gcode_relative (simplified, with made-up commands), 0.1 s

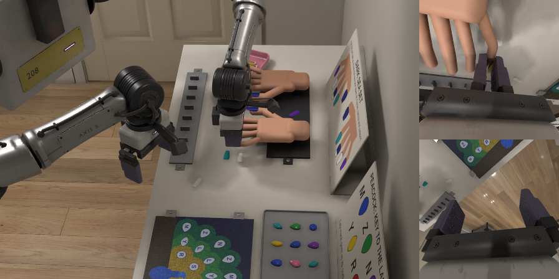R 505 -142 275, 0 0 -100, 0 -100 0, 94. L 475 185 61, 0 0 -100, 50 -87 0, 12. Base. Camera 1234 -853 1232, -46 58 -67, 81 58 -6

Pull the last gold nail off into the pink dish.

T2 G91 G1 X-0.5 Y0.2 Z3.5 A0.0 B0.0 C0.0 S0.3
